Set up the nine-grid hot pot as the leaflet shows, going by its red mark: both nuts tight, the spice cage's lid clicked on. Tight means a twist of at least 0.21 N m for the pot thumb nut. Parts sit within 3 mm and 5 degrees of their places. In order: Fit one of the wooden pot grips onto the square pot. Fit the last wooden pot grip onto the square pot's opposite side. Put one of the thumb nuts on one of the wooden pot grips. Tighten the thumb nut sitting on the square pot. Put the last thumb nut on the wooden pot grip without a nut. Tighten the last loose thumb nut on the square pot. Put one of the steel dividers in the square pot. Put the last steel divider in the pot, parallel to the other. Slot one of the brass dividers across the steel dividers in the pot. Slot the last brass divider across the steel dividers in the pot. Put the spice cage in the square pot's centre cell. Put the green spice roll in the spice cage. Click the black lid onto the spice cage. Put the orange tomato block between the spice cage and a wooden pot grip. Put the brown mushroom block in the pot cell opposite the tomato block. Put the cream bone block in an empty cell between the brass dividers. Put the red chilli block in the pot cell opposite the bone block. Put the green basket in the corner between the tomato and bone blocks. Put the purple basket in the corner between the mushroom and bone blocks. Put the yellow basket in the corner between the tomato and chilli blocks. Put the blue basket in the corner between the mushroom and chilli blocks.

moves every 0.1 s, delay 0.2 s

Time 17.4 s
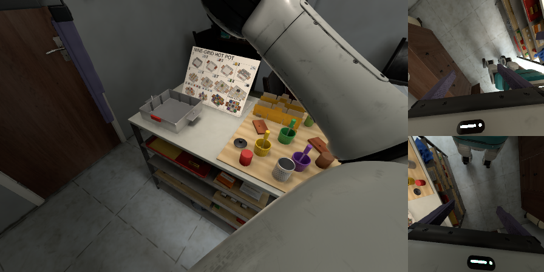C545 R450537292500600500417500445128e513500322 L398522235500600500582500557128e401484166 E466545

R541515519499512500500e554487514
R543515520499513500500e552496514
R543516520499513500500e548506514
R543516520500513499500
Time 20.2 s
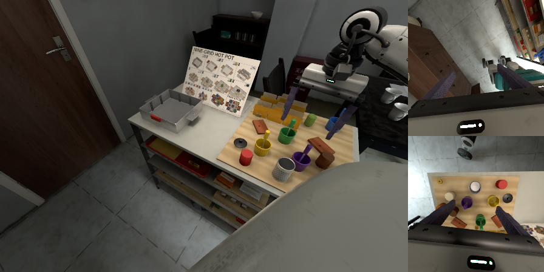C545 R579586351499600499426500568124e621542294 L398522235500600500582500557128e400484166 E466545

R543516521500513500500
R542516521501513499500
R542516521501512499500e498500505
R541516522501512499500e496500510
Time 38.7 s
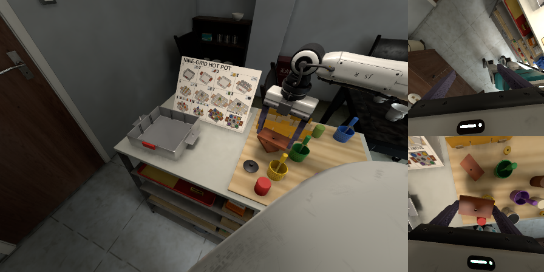C545 R553603353500600500577500436099e613535309 L398522235500600500582500557128e400484166 E466545

R450504492e472502532
R451506492e469501530
R455512493e469504526
R459519493e469506523
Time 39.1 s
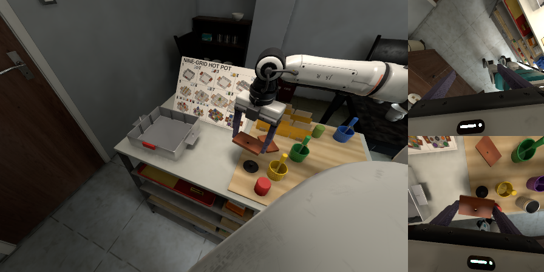C545 R530605350501600500577500436099e600537322 L398522235500600500582500557128e400484166 E466545

R464522494
R468522495
R476518496
R485511497
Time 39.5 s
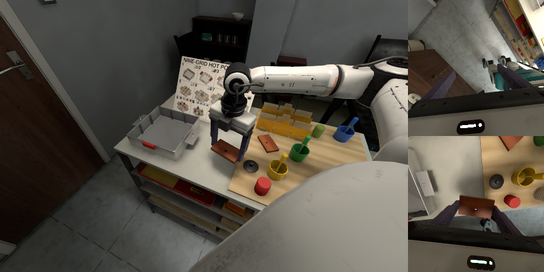C545 R515613347500600500577500436099e590539330 L398522235500600500582500557128e400484166 E466545

R493505498500500500500
hold
hold
hold
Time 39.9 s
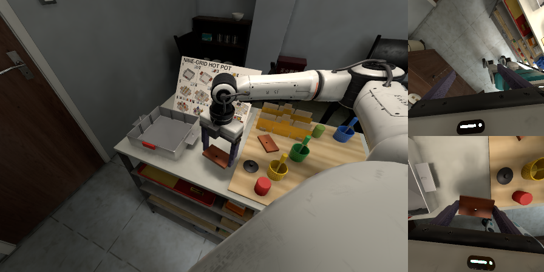C545 R510617346500600500577500436099e583541333 L398522235500600500582500557128e400484166 E466545

hold
B500500503
B500500514
B500500530
R499500500 L499500499 B500500545
B500500556
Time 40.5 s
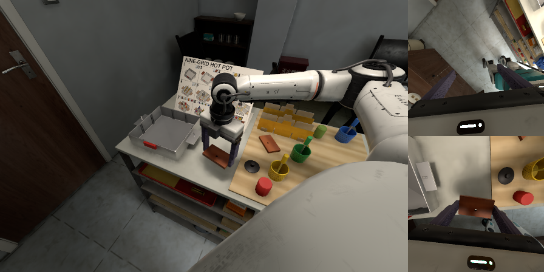C545 R510617346500600500577500436099e583541333 L398522235500600500582500557128e400484166 E466545

R499499500 L500500499 B500500562
B500500562
L500500499 B500500557
R500500500 B500500546
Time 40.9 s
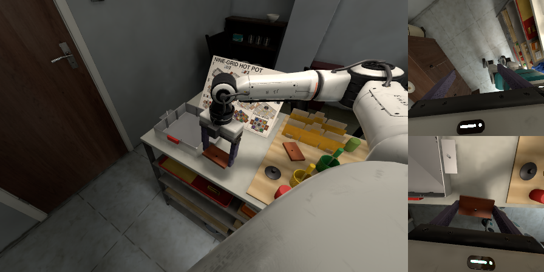C545 R509617346501600500577499436099e580541335 L398522235500600500582500557128e402484163 E466545

B500500531
L501500501 B500500514
R502500500 L501500502 B504500503
B512500499
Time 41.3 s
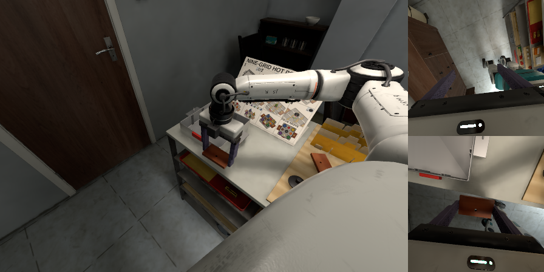C545 R509617346501600500577499436099e582541334 L398522235500600500582500557128e400484166 E466545

B523500499
B533500500
B541500501
B549500501
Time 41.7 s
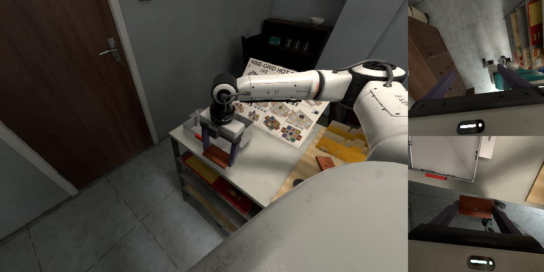C545 R510617346500600500577500436099e583541334 L398522235500600501582500557128e400484167 E465545

B555500501
R499501501 B560500500
B563500500
B565500500
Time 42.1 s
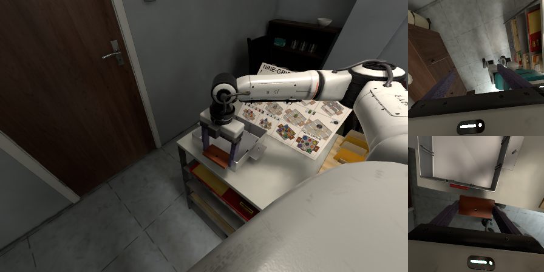C545 R510617346500600500577500436099e581541336 L398522235500600500582500557128e398484169 E466545

B565500501
B564500501
B561500500
B556500500
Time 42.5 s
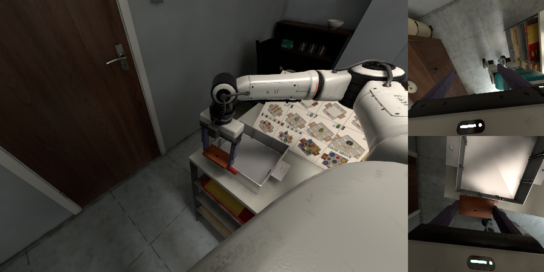C545 R510617346500600500577500436099e581541336 L398522235500600500582500557128e398484169 E466545

B549500501
B542500501
B534500500
B525500500
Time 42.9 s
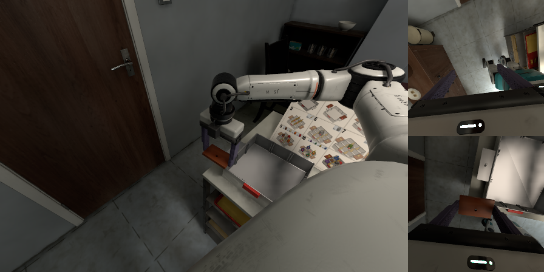C545 R510617346501600500577499436099e582541335 L398522235500600500582500557128e399484168 E466545

B515500500
B505500499
B500500492
B499500481
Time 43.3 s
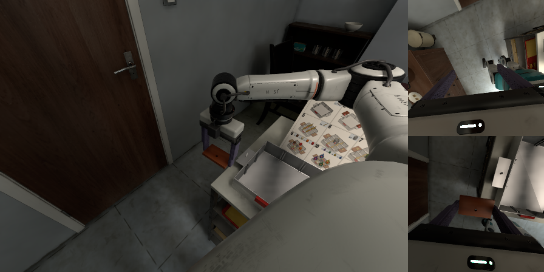C545 R510617346501600500577499436099e583541333 L398522235500600500582500557128e401484166 E466545

B500500469
R501500501 L500500502 B501500458
R501500500 B501500448
R501500500 B500500439
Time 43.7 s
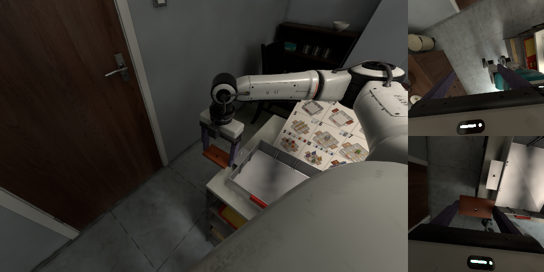C545 R510617346500600500577500436099e585541332 L398522235500600500582500557128e399484168 E466545

B500500433
L500500501 B500500428
L500500501 B500500426
B500500426
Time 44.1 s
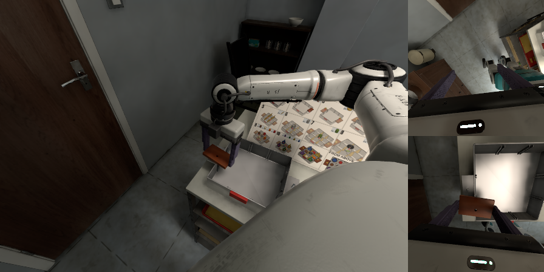C545 R510617346500600500577500436099e587541331 L398522235500600500582500557128e399484170 E466545

B500500428
B500500432
B500500438
B500500446
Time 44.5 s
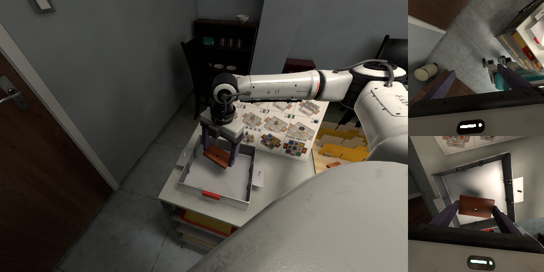C545 R510617346500600500577500436099e586541331 L398522236500600500582500557128e399484169 E466545

B500500455
B500500466
B500500478
R499499500 L499500499 B500500490
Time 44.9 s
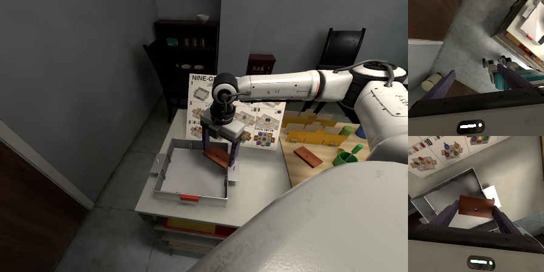C545 R510617346500600500577500436099e585541332 L398522236500600500582500557128e400484168 E466545

L499500498
R499500500
hold
hold
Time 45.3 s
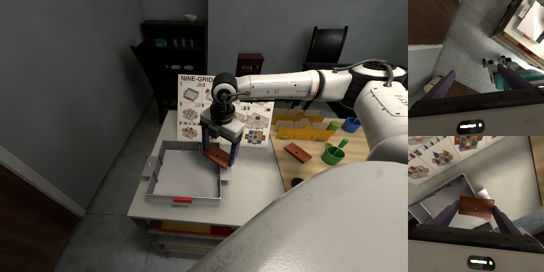C545 R510617346500600500577500436099e583541333 L398522235500600500582500557128e400484166 E466545

hold
hold
R498500500500497500500
R495500500500494500500
R492500500500489500500
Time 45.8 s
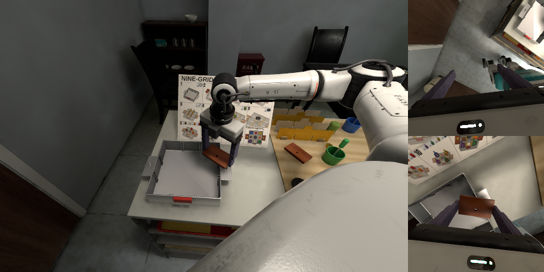C545 R510617346500600500577500437099e583542333 L398522235500600500582500557128e400484166 E466545

R489499500500485500500
R487499501500483500500
R486500501500483500500
R486500500500483500500
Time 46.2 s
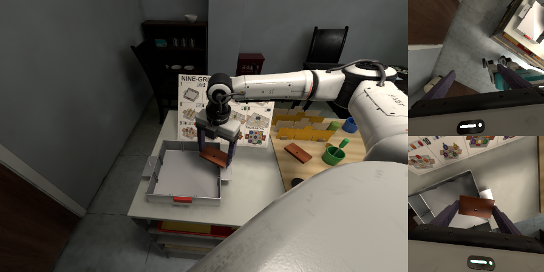C545 R506617346501600500588499452099e578542335 L398522235500600500582500557128e400484166 E466545

R486500500500482501500
R486500500500482501500
R487500500500482500500
R486500500501482500500
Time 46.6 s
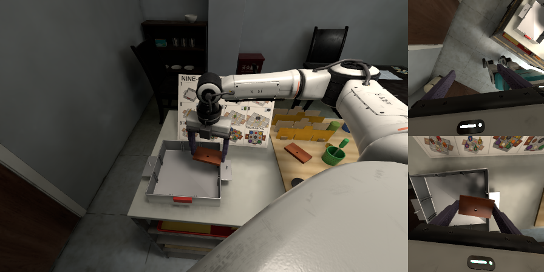C545 R499617346500600500598500478099e573543337 L398522235500600500582500557128e400484166 E466545

R486499501501482501500
R487499501500482500500
R486500500500483500500
R486500500500483500500
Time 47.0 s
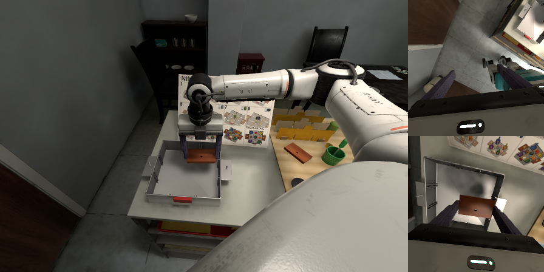C545 R493617347500600500600500507099e567543339 L398522235500600500582500557128e400484166 E466545

R487500500500482500500e486496503
R487500500500482501500
R486500500500482501500
R486500500500482500500
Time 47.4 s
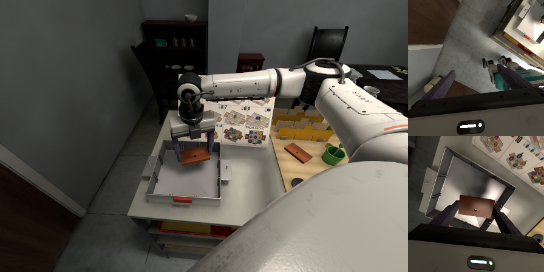C545 R487617347501600500594499534099e561542340 L398521235500600500582500557128e400484166 E466545

R487500500500482500500
R487499501500483500500
R486499501500483500500
R486500500500482500500
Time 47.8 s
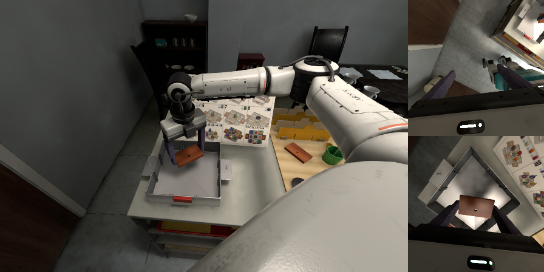C545 R481617347500600500581500559099e555542341 L398521235500600500582500557128e401484166 E466545

R486500500500482501500
R487500500501482501500
R487500501501482500500
R486500500500482500500
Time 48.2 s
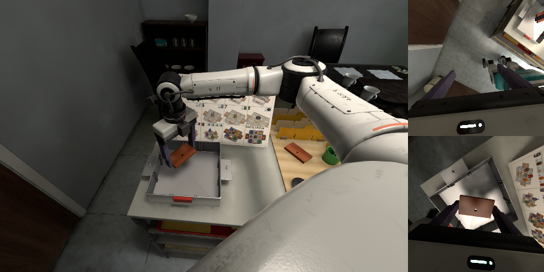C545 R475617347500600500561500579099e549542341 L398521235500600500582500557128e401484166 E466545

R486500500500483500500
R486500500500483500500
R487501501500482500500
R487502501500483501500
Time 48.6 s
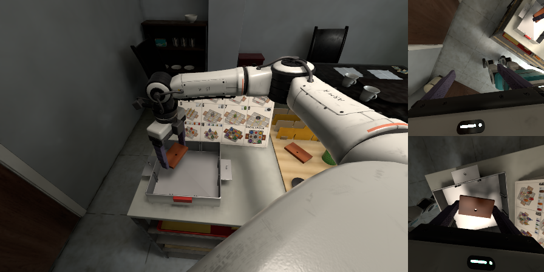C545 R469617347500600500537500593099e542542340 L398521235500600500582500557128e400484166 E466545

R488503500500484501500
R491502500500488500500
R494501500500493500500
R497501500500497500500
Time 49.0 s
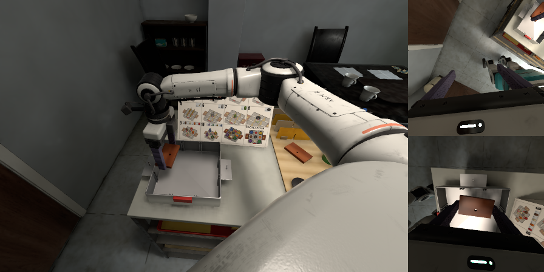C545 R463618347500600500512500599099e537543340 L398521235500600500582500557128e400484166 E466545

hold
hold
hold
hold
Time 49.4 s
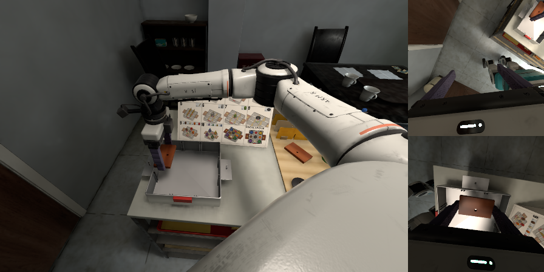C545 R462618347500600500508500600099e536543339 L398521235500600500582500557128e400484166 E466545

R496500500500499500500
R490501499
R482501498500499500500
R476501498
R473501498501499500500
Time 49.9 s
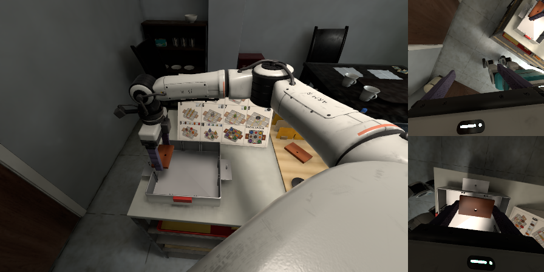C545 R458618347500600499507501600099e532543338 L398521235500600500582500557128e400484166 E466545

R472501498501498501500
R476503498501498501500
R482505499
R490506500
